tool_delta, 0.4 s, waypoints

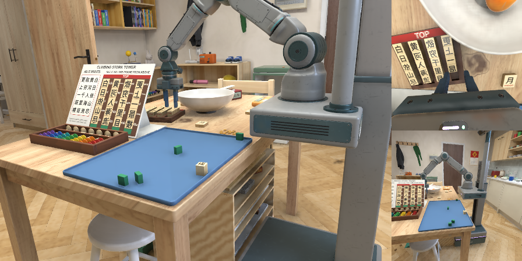R -124 262 1328, -1 100 1, 92 1 -39, 35. Base. Camera 334, -1 28 96, 100 5 0

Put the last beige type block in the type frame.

R427574495499500559503 B500500500
